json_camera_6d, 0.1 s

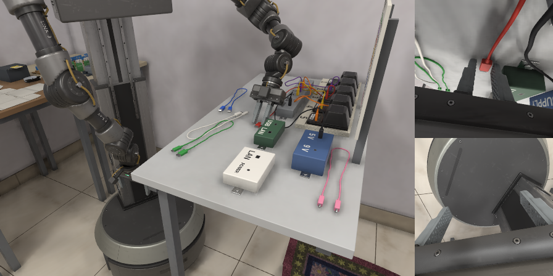R -303 210 1159, -1 76 65, -94 -22 25, 110. L 181 -59 963, -31 95 1, 79 27 -55, 24. Base. Camera 1239, -4 -87 -48
{"right": {"position": [-0.303, 0.210, 1.159], "rotation": [-0.331, 0.613, -0.717, -0.943, -0.220, 0.248], "gripper": 0.110}, "left": {"position": [0.181, -0.059, 0.963], "rotation": [0.525, 0.168, 0.835, 0.791, 0.266, -0.551], "gripper": 0.024}, "base": [0.000, 0.000, 0.000]}

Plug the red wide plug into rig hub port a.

{"right": {"position": [-0.303, 0.210, 1.159], "rotation": [-0.332, 0.613, -0.717, -0.943, -0.220, 0.248], "gripper": 0.110}, "left": {"position": [0.181, -0.058, 0.963], "rotation": [0.524, 0.168, 0.835, 0.791, 0.267, -0.550], "gripper": 0.000}, "base": [0.000, 0.000, 0.000]}
